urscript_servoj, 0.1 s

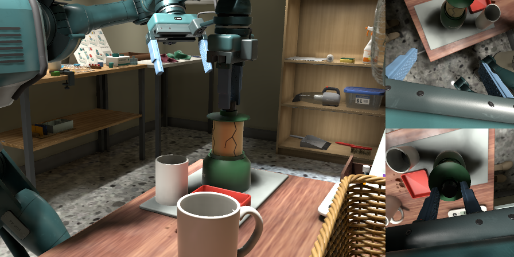R joints 114 1 -117 62 -55 80 69, 531 13 178, 0 1 -100, 28 96 1, 38. L joints 108 61 -89 126 98 -70 18, 413 149 221, 32 -38 -87, -76 -65 0, 110. Torso joints 289. Camera 618 -770 318, -19 95 -24, 98 20 2
servoj([1.9971, 0.0096, -2.0392, 1.0787, -0.9665, 1.4011, 1.2028]) # right
rq_move(167) # right
servoj([1.8819, 1.0656, -1.5606, 2.2024, 1.7087, -1.2142, 0.3061]) # left
rq_move(0) # left
set_torso([0.289])

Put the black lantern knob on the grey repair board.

servoj([2.0309, -0.0093, -2.1041, 1.0773, -0.8972, 1.3728, 1.7198]) # right
rq_move(166) # right
